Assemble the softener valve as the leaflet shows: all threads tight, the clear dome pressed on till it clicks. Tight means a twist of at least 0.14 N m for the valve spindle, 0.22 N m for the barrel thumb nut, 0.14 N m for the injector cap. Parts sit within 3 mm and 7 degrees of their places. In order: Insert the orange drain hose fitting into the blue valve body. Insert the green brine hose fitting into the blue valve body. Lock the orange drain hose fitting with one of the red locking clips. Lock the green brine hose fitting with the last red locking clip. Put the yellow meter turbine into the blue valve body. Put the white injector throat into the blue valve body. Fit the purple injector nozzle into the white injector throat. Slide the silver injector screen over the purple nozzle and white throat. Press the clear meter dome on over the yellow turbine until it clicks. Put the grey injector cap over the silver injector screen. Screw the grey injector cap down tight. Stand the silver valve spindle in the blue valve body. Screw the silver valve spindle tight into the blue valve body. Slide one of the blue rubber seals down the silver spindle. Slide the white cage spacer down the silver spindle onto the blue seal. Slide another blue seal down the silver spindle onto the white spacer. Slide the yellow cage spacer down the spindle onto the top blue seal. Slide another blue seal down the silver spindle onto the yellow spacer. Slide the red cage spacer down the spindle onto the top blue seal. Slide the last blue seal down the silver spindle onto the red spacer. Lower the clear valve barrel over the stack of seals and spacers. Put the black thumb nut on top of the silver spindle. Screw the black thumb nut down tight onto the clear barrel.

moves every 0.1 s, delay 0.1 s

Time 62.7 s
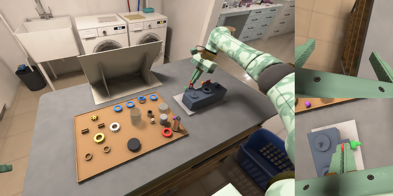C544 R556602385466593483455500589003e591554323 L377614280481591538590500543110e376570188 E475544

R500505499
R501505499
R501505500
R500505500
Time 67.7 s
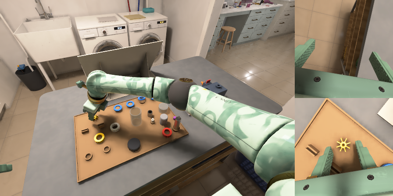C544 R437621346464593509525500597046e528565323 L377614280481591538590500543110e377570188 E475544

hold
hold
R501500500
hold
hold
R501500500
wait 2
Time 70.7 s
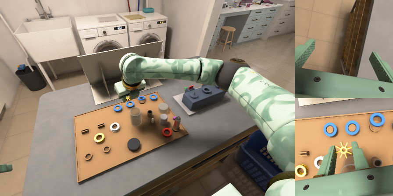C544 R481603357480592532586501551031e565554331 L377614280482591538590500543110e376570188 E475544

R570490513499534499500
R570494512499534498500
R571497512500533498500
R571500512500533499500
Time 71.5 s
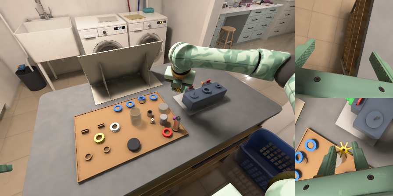C544 R539599368515593534591500459031e598545321 L377614280481591538590500543110e376570188 E475544

R543503506500521499500
R528502503500513500500
R513501501500506500500
R504500500
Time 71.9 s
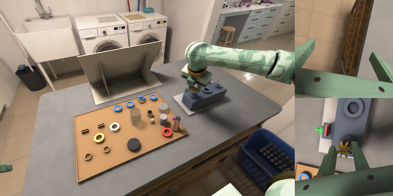C544 R557601371525593527574500433031e605544316 L377614280481591538590500543110e376570188 E475544

hold
hold
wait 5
R499502500501501500500
R499504500502501500500
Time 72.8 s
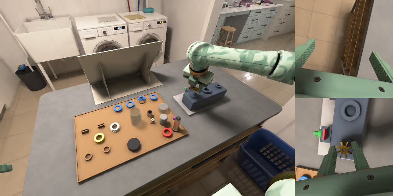C544 R558601371525593527573500432031e605544316 L377614280481591538590500543110e376570188 E475544

R500505500
R500504499501500501500
R500504500
R500504500
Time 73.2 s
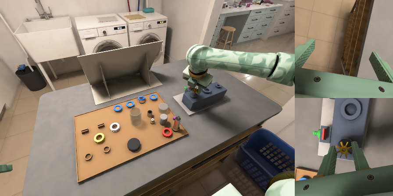C544 R558603371525593529573502431031e605545316 L377614280481591538590500543110e376570188 E475544

R500505500
R500505499
R500505499
R500506499
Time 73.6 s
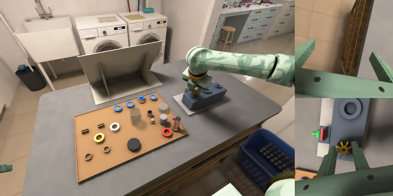C544 R558605371525592529572502431031e605546316 L377614280481591538590500543110e376570188 E475544

R500505500
R500505499
R500505499
R500505500
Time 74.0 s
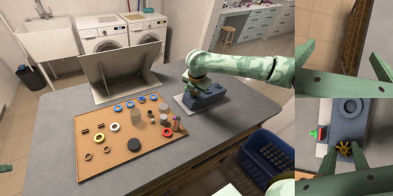C544 R558608371525593529573502431031e605547316 L377614280481591538590500543110e376570188 E475544

R499504500
R500503499
hold
R500500500
hold
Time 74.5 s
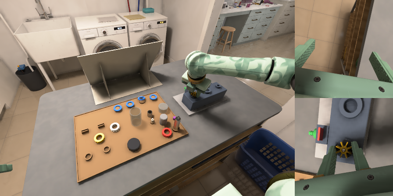C544 R558609372525592529573502431031e605547316 L377614280481591538590500543110e376570188 E475544

hold
hold
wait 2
R500500499501500500515
hold
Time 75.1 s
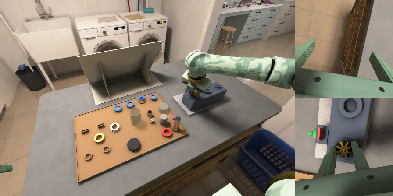C544 R558609372525593529573502431031e605547316 L377614280481591538590500543110e376570188 E475544

hold
R500499500
R500495500
R500487500
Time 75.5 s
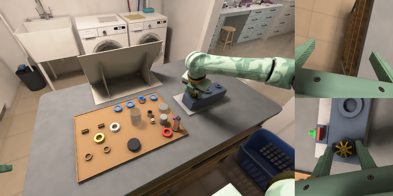C544 R558609371525592529573502431046e605547316 L377614280481591538590500543110e376570188 E475544

R495480497498496500500
R483479491496486500500
R471483486494475499482
R464494482492467499500
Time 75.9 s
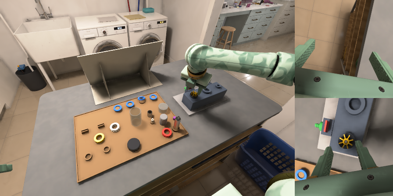C544 R554601369521593529581500442045e605545316 L377614280481591538590500543110e376570188 E475544

R460502480490464499500
R460506479490463499500
R459506478490463499500
R460506477490463499500
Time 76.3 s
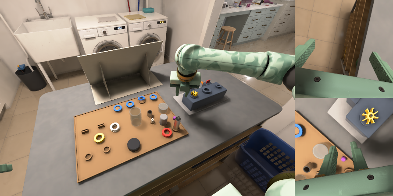C544 R537602360509597524599493491028e600546319 L377614280481591538590500543110e376570188 E475544

R460505478491463499500
R460505478491463499500
R460506477490463499500
R461506477490463499500
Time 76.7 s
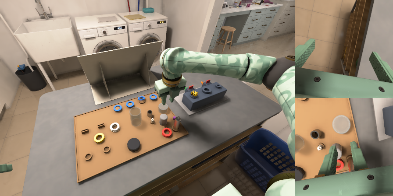C544 R520604351501599513589493545028e591549324 L377614280481591538590500543110e376570188 E475544

R465510479491466499500
R473522483493474500500
R483530489496483500500
R493527495498492500500
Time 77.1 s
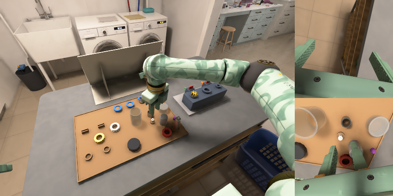C544 R507611343500600501561499579028e580554328 L377614280481591538590500543110e377570188 E475544

R499518498
hold
R500502500
hold
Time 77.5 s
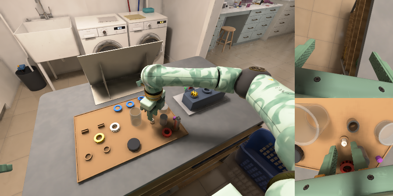C544 R506618342500600500558500581028e577559328 L377614280481591538590500543110e376570188 E475544

hold
R501507500
R501515500
R501518500
R500516500
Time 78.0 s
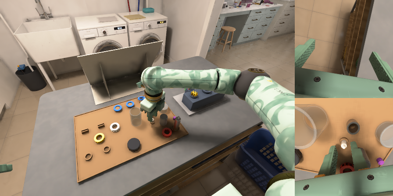C544 R506621343500600500558500581028e577561327 L377614280481591538590500543110e376570188 E475544

R500510500
R501504500501499500479
hold
R500499499500500500500
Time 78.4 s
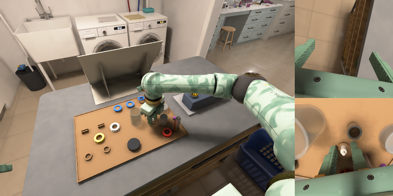C544 R506626343500600500558500582016e577563326 L377614280481591538590500543110e376570188 E475544

hold
R501498500
R501491500
R501481500
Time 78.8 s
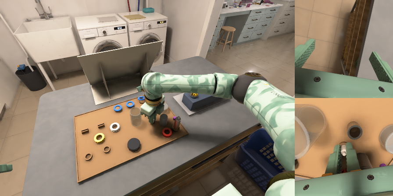C544 R506625343500600500558500582011e577563326 L377614280481591538590500543110e377570188 E475544

R506468503500501500500
R513460506
R530462515499503500500
R546469523499505500500
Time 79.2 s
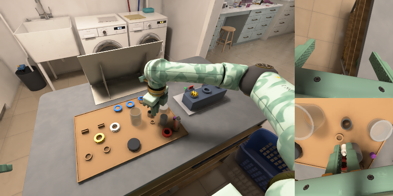C544 R510612345500600501559499581011e580556327 L377614280481591538590500543110e377570188 E475544

R554474528500506500500
R556476528500505500500
R556478528500505500500
R557481529500506499500
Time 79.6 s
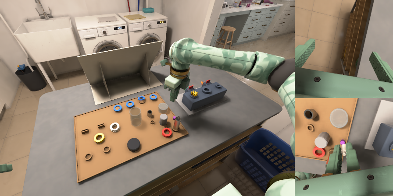C544 R532601356499600500565500576011e595549322 L377614280481591538590500543110e376570188 E475544

R558486530500506499500
R559491531501506499500
R559496530501506500500
R560501530501506500500
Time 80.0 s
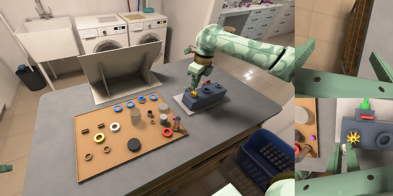C544 R556596369500600500571500570011e605546316 L377614280481591538590500543110e376570188 E475544

R560506530501506499500
R558510530501506499500
R555511528501506499500
R549511525501505499500
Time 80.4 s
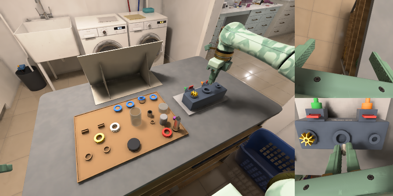C544 R581599382499600500577501564011e607546314 L377614280481591538590500543110e376570188 E475544

R537509519501504499500
R524506512501503499500
R512502506
hold
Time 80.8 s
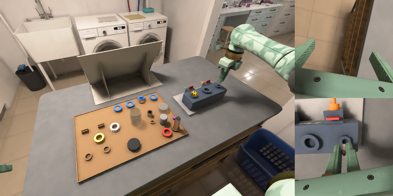C544 R595602389499600500580501559011e604548316 L377614280481591538590500543110e376570188 E475544

hold
R499500500
hold
hold
R500501500
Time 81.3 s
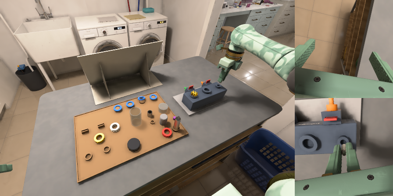C544 R595602389500600500580500559011e603548317 L377614280481591538590500543110e376570188 E475544

R499503500500500499500
R499504500
R499504499
R499505499499500500500
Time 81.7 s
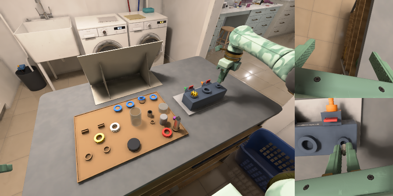C544 R594603389501600500580499559011e603548317 L377614280481591538590500543110e376570188 E475544

R500505499
R500505500
R500505500
R500505499
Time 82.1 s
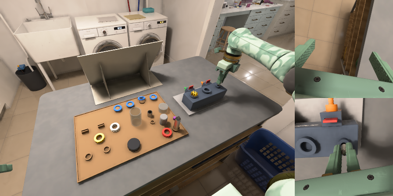C544 R594606389501600499580500559011e602549317 L377614280481591538590500543110e376570188 E475544

R500505499
R500505500
R500505500
R500505499500500499500
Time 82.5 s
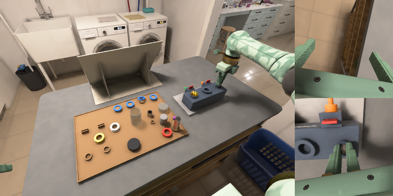C544 R594608389500600499580500559011e602550317 L377614280481591538590500543110e376570188 E475544

R500504499
R500503500
hold
hold
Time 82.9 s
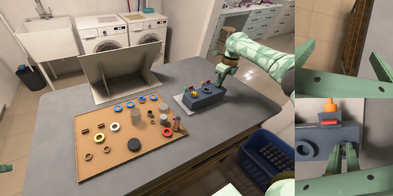C544 R594609389501600499580499559011e602551318 L377614281481591538590500543110e377570189 E475544

R500500500
hold
hold
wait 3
R500500500500500500517
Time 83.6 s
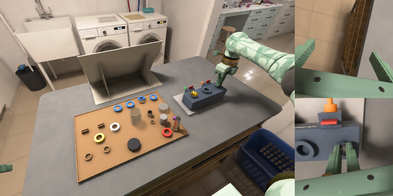C544 R594609389501600499580499559011e602550318 L377614280481591538590500543110e376570188 E475544

hold
hold
hold
R500494499
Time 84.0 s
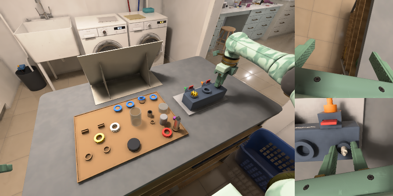C544 R594609389501600499580499559028e602550318 L377614280481591538590500543110e376570188 E475544

R500486499
R494479495499505501500
R482477486496515502500
R470482478494525502503
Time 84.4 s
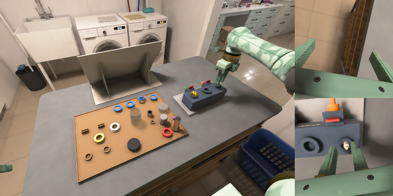C544 R592603388500600498583501555028e603549317 L377614280481591538590500543110e376570188 E475544

R461493472492532502500
R456501469491536503500
R454503469490537503500
R454503469490538503500
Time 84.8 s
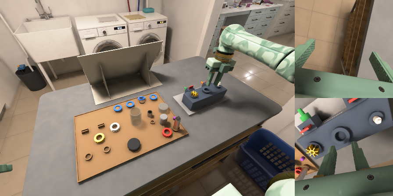C544 R576600376495599489599507512031e606547315 L377614280481591538590500543110e376570188 E475544

R454503469490538503500
R454503469490537504500
R454502469490537504500
R454502470490537503500
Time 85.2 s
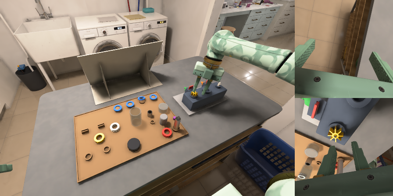C544 R557602364483597482591508458031e608546314 L377614280481591538590500543110e376570188 E475544

R454503470491537503500
R456508472491535503500
R461516475492532503500
R470526481494524503500
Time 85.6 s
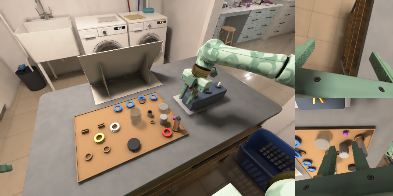C544 R539604352471594482558503418031e609547313 L377614280481591538590500543110e376570188 E475544

R483535490497514502500e497509501
R494536496499506501500e496508502
R499528498
R500517499
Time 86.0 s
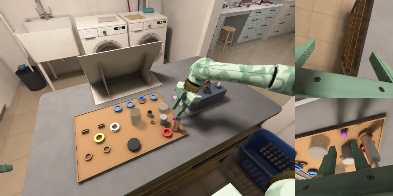C544 R532618348466593484542500409031e608550313 L376614280481591538590500543110e376570188 E475544

R500508499
R500502500
hold
hold
R501506498
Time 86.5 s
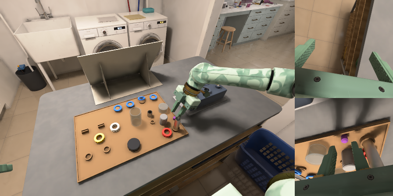C544 R532621348466593484542500409031e607552313 L377614280481591538590500543110e376570188 E475544

R501513497
R500516497
R500514499
R501509499
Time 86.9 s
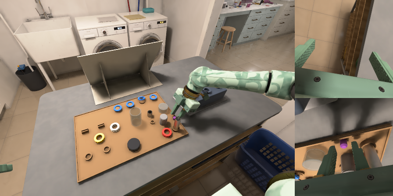C544 R532625347466593484542500409031e607553313 L377614280481591538590500543110e376570188 E475544

R501503499500501500478
hold
R500499500
hold
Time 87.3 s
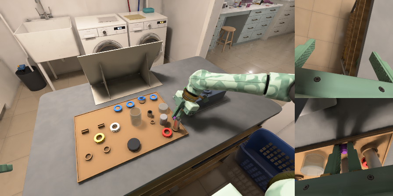C544 R533628347466593485541500409014e607554313 L377614280481591538590500543110e376570188 E475544

R500498500500500500494
R500492500
R500483500
R502471501
R507462504500502500500
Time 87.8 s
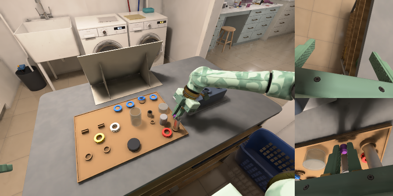C544 R533623347466593485541500409014e607553313 L377614280481591538590500543110e376570188 E475544

R519461513499506500500
R533464522499510500500
R541467528500512500500
R544469529500513500500
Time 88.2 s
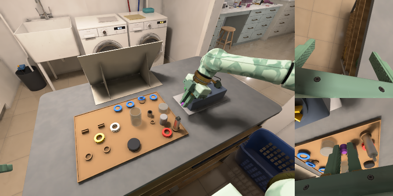C544 R543607354464593488531500405014e612547309 L377614280481591538590500543110e376570188 E475544

R546472530500514500500
R547477531500515500500
R549485533500515499500
R551492534500515499500
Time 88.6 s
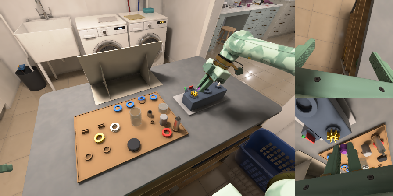C544 R562597367462592495511500401014e616544305 L377614280481591538590500543110e376570188 E475544

R551499534501516499500
R551505533501516499500
R547509531501514499500
R541509527501513499500
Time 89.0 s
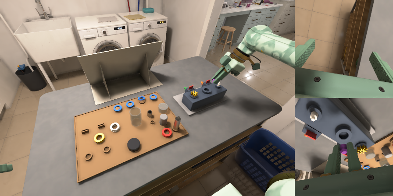C544 R583597381462592504489499401014e615544307 L376614280481591538590500543110e376570188 E475544

R530508520501510499500
R519505513500506499500
R509503506
R503501502500501499500
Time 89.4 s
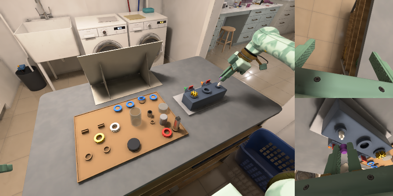C544 R594599389463592508477499403014e610546312 L376614280481591538590500543110e376570188 E475544

hold
hold
hold
R499502500
R499504499501500500500
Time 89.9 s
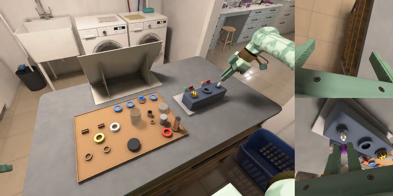C544 R594599389464593508477500403014e609546312 L377614280481591538590500543110e376570188 E475544

R500505499
R501505499
R500505499
R500505499
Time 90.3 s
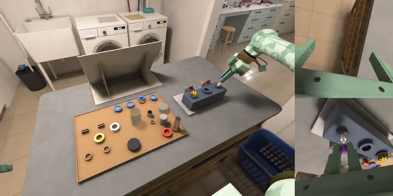C544 R594601389463593509477500403014e610546312 L377614280481591538590500543110e376570188 E475544

R501505499
R500505500
R500505500
R500505500e499498502
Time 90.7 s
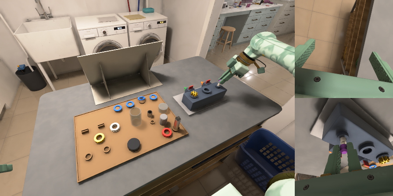C544 R594604389463593509477500403014e610547312 L377614280481591538590500543110e376570188 E475544

R500505499
R500504499
R501503499
hold
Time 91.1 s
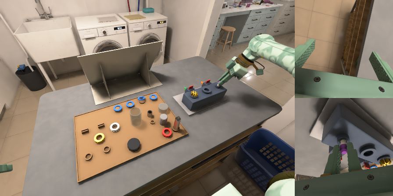C544 R594606389463593509477500403014e610547312 L377614280481591538590500543110e376570188 E475544

hold
hold
R500500500500500500500
hold
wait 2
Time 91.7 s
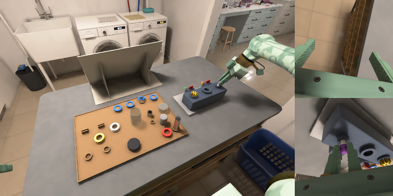C544 R594606389463592509477500403014e610547312 L377614280481591538590500543110e376570188 E475544

hold
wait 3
R500500500500500500516
R500501500
R500502499500500499500
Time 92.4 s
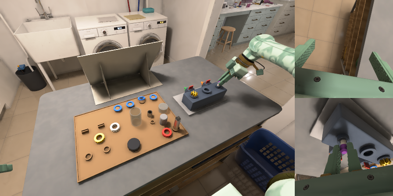C544 R594606389463592509477500403025e610547312 L377614280481591538590500543110e376570188 E475544

hold
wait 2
R500499500
hold
R500498500
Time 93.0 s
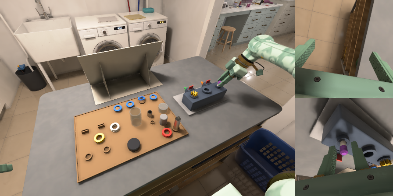C544 R594606389464593509477501403030e610547311 L377614280481591538590500543110e376570188 E475544

hold
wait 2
R500499499
hold
R500496499
